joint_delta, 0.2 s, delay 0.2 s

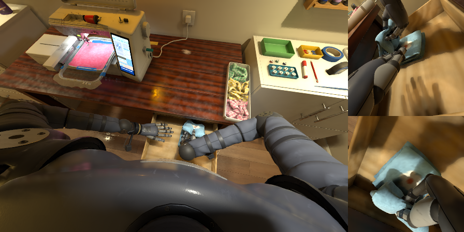R joints 52 14 -124 111 12 -91 -52, 331 -60 124, 92 -11 -38, -38 4 -93, 0, tips 17 36 125, 22 52 126, 8 50 125, -13 47 122, -28 49 109. L joints 39 60 -104 108 58 -4 -24, 278 156 77, 4 -15 -99, -26 95 -16, 29, tips 56 -104 74, 27 -142 99, 4 -153 102, -18 -145 97, -40 -123 85. Torso joints 658. Base. Camera 109 12 802, 41 8 -91, 19 -98 0

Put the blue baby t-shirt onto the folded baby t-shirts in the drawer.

R487491487486498512509500t503540479i495475488m498490494r500501500l500501500 L495552545567479431522501t500500500i500498497m500500500r500500500l500500500 T501 B500500500
